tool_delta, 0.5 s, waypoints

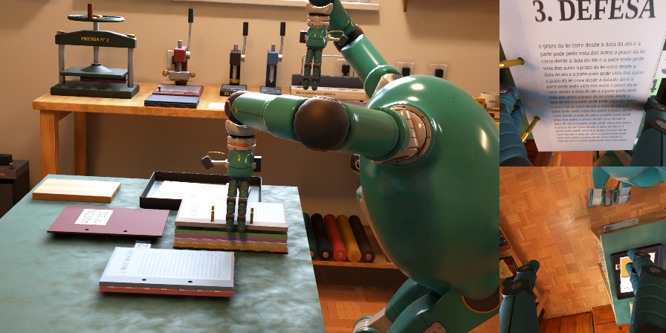R 188 257 1961, 0 100 0, -21 0 -98, 126, tips 0 -75 146, 12 74 147, -12 74 147. L 2 489 1461, 2 100 -1, 8 1 100, 126, tips 0 91 135, 12 -89 136, -12 -87 138. Base. Camera 538, 1 25 97, 100 -5 0

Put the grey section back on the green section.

R500500500 L500500507500500500500t500498501i500501500m500502501 B500500500
